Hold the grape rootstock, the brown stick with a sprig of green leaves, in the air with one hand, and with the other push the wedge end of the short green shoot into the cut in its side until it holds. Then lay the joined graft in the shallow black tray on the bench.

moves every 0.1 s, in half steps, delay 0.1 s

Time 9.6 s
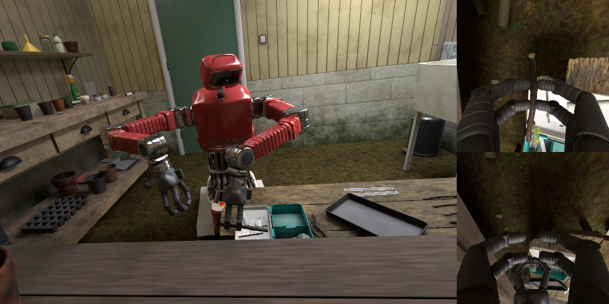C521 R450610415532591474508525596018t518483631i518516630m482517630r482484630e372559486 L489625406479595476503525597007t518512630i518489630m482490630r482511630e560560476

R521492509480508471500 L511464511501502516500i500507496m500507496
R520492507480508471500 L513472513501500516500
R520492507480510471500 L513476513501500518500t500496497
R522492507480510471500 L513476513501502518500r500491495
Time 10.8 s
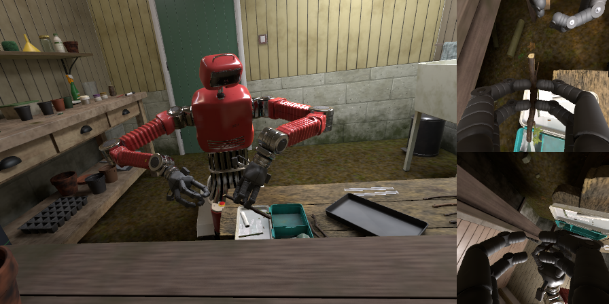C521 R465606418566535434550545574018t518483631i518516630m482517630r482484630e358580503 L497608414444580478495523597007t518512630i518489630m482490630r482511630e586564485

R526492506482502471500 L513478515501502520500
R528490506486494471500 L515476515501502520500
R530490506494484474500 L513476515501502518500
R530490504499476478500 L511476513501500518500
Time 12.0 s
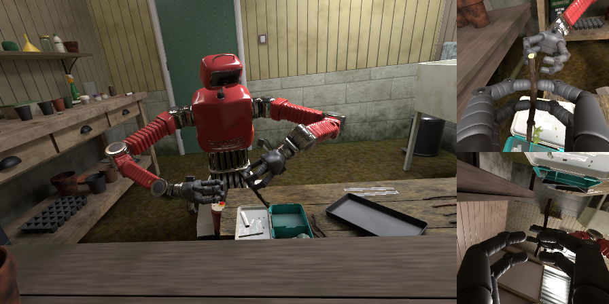C521 R484600422596493471529526592018t518483631i518516630m482517630r482484630e368583493 L504595423416550481489518598007t518512630i518489630m482490630r482511630e603574498

R530490504503468484500 L511480513501502518500
R530490504503468484500 L511482513501500516500
R530488504505468484500 L511482511501500514500
R530488504503468486500 L507482510499502514500
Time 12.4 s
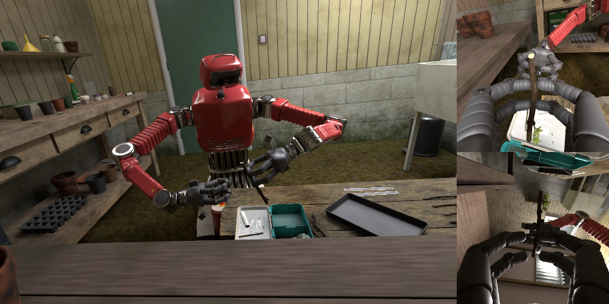C521 R491598423598482495509521597018t518483631i518516630m482517630r482484630e379582485 L507591425410540481487516598007t518512630i518489630m482490630r482511630e606578502

R532488506503470486500 L506486508499502512500
R536488506503474486500 L506490506500500508500
R544484509503482490500 L504488506500500506500
R550482509500490494500 L504492506500500506500
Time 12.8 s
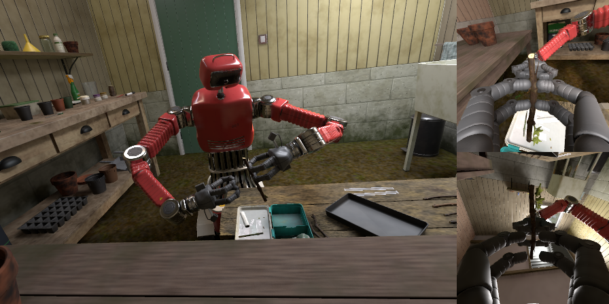C521 R498596424595472515490518598018t518483631i518516630m482517630r482484630e393585478 L508588426407533482486516598007t518512630i518489630m482490630r482511630e608581504

R544482509 L502494504
R534486506500498500500e521494491 L502494502
R520490505e510492495 L500494502
R510494505500500500500e506496498
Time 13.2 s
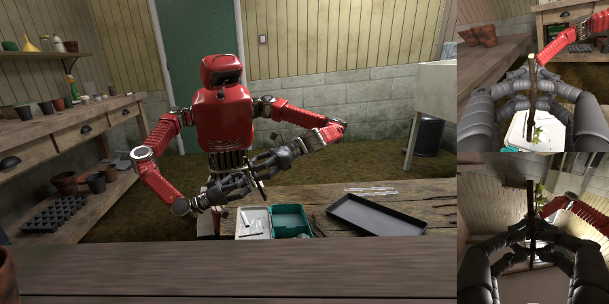C521 R506593426594471518487518597018t518483631i518516630m482517630r482484630e401585476 L508588427407531482486515598007t518512630i518489630m482490630r482511630e608582505

R504496502
hold
hold
hold
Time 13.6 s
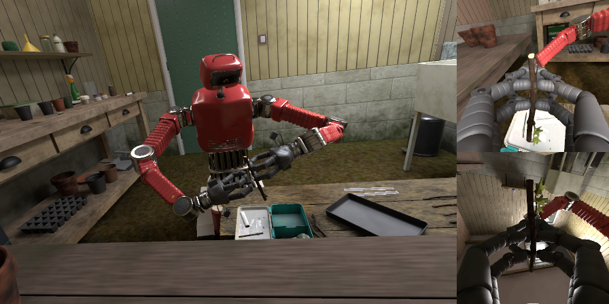C521 R507593426594471518487518598018t518483631i518516630m482517630r482484630e402584476 L508588427407531482486515598007t518512630i518489630m482490630r482511630e608582505

R506494502 L500496502500500502500
R514492505498500500500
R520490505
R522490505
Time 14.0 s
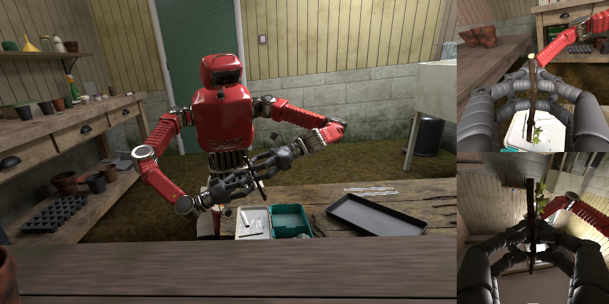C521 R509592426594471518487519597018t518483631i518516630m482517630r482484630e402584475 L508588427406530482486515598007t518512630i518489630m482490630r482511630e608582505

R520490505
R516492505
R508494502
R504496502
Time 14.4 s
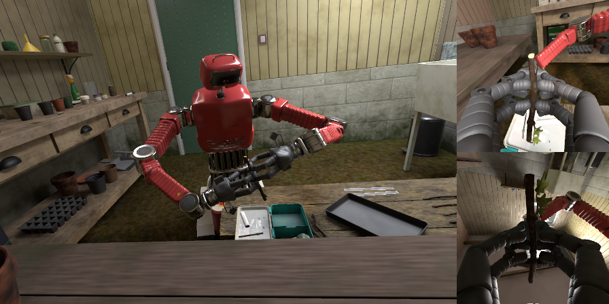C521 R513591427594471518487519597018t518483631i518516630m482517630r482484630e404584475 L508588427406530482486515598007t518512630i518489630m482490630r482511630e608582505

hold
hold
hold
Rt500504500i500497500m500497500r500503500
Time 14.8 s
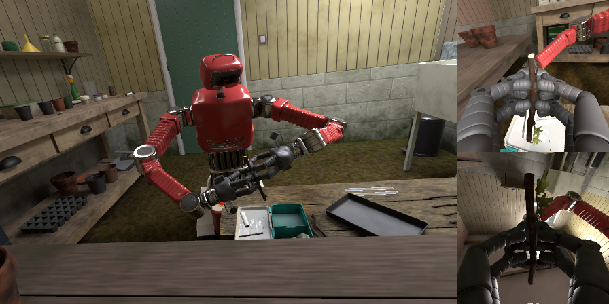C521 R513591427594471518487519597018t518483631i518516630m482517630r482484630e405584475 L508588427406530482486515598007t518512630i518489630m482490630r482511630e608582505

Rt500506500i500495500m500495500r500505500
hold
Rt500504500i500495500m500495500r500505500
Rt500498500i500500501m500495500r500505500 Li500507497r500491494
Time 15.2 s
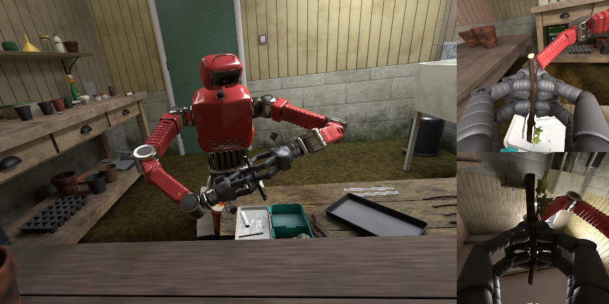C521 R513591427594471518487519597009t518488631i518513631m482513631r482487630e405584475 L508588427406530482486515598007t518512630i518489630m482490630r482511630e608582505

Rt500499500i500499500m500499500r500501500
Rt500502497i500496497m500496497r500503497
Rt500505497i500492495m500493495r500507495 Lr500491495
Rt500506496i500490494m500491494r500509494
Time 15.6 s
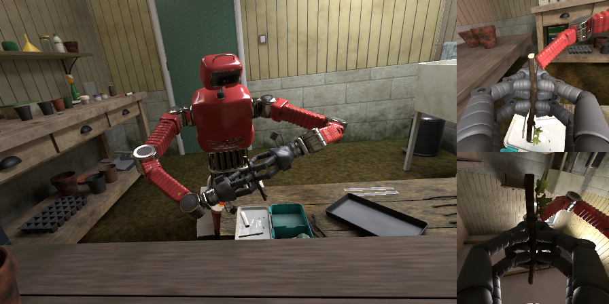C521 R513591427594471518487519597008t518487630i518511630m482512631r482489630e405584475 L508588427406530482486515598007t518512630i518489630m482490630r482511630e608582505

Rt500505498i500492496
Rm500492496r500508496
hold
Lt500497498i500506497m500506496r500492495
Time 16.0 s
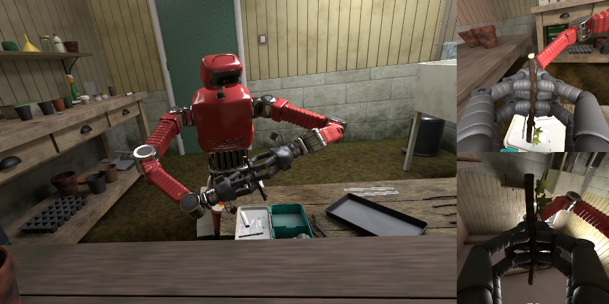C521 R513591427594471518487519597006t518488630i518510630m482511630r482490629e405584475 L508588427406530482486515598007t518512630i518490630m482490630r482511630e608582505

Lt500499500i500503499m500503499r500495498
hold
Li500502499m500502499r500497498
Lt500500499i500501500m500501500r500499500
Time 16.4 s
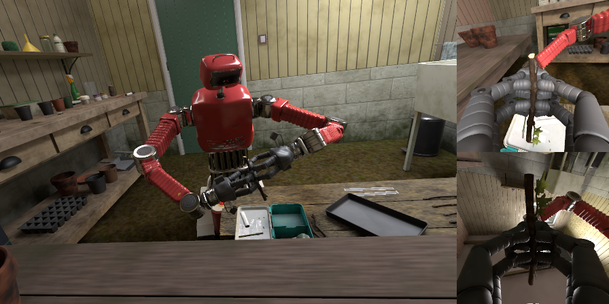C521 R513591427594471518487519597006t518488630i518510630m482511630r482490630e405584475 L508588427406530482486515598007t518512630i518489630m482489630r482511630e608582505

Li500500499m500500499r500500499
Lt500501499i500499499m500499499r500501499
Lt500501500
Lt500502500i500499500m500499500r500501500
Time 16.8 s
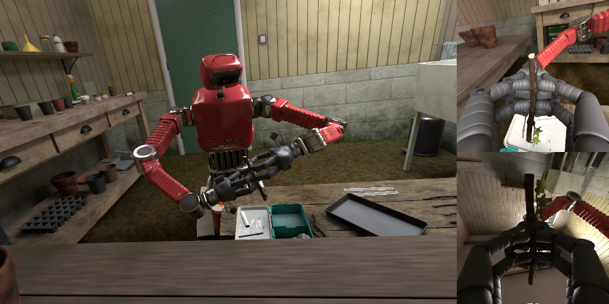C521 R513591427594471518487519597006t518488630i518510630m482511630r482490630e405584475 L508588427406530482486515598009t518513629i518488630m482488630r482512630e608582505

Lt500504500i500496500m500496500r500504500
hold
Li500496500m500496500r500504500
Lt500501501m500497501
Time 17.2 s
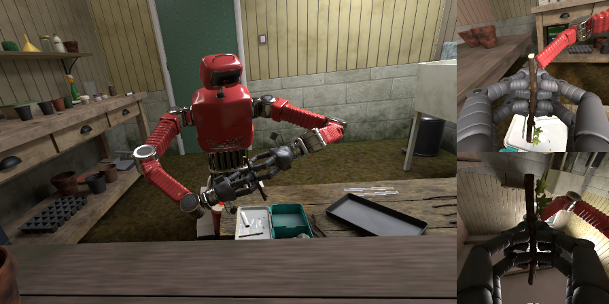C521 R513591427594471518487519597006t518488630i518510630m482511630r482490630e405584475 L508588427406530482486515598016t518517629i518485630m482486630r482515630e608582505

R494498500 L506494502
R482502499 L518490505r500501501
R462502496 L530488508500500498500
R438500496 L542484509
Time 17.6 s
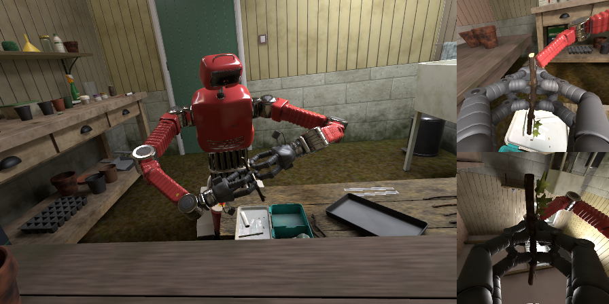C521 R511592427594471518487519597006t518488630i518510630m482511630r482490630e404584475 L511587428406530482486515598019t518518630i518483630m482483631r482517630e609582506

R422486501e443484513 L542486507502500494500
R417462509 L530496502503500484500
R417444513 L514508495504500474500e501462488
R419436515 L499516490506498470500
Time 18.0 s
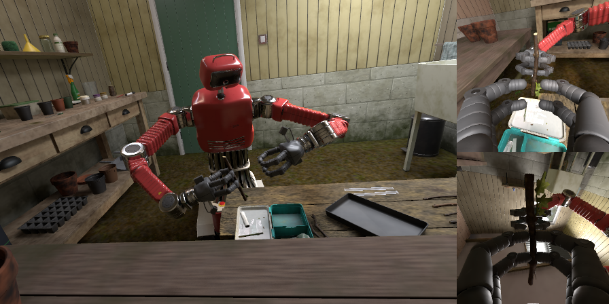C521 R494587427594471518488519597006t518488630i518510630m482511630r482490630e392581478 L518586428409538482487515598019t518518630i518483630m482483631r482518631e613579509

R431444516 L489522487506498466500
R443452513 L485524487506498464500
R459466510502498500500 L483522487506498464500
R478480507508496500500e486482507 L485524485506496464500
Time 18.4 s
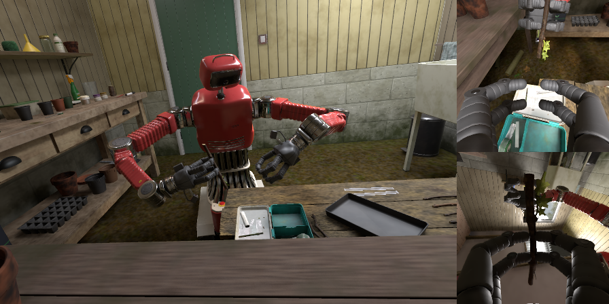C521 R480576430594471518488519597006t518488630i518510630m482511630r482490630e378575483 L516592425421560484489513599019t518518630i518483630m482483631r482518631e609571503

R490488503520494503500 L483526485506496462500
R496492502532490506500t500505497 L483524487506498464500
R498498502546486509500 L483526485506498464500
R500496502558482510500 L485526485504498464500
